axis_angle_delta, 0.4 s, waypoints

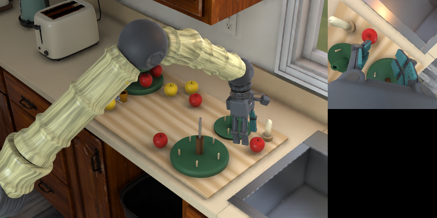R 785 -571 1023, 1 -15 -99, -99 -10 0, 66. Camera -480 -1104 2112, 67 45 -59, 54 -84 -2

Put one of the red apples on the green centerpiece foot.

position: 5.3 -2.5 -2.9; rotation: 0.97 0.08 0.21 8.6
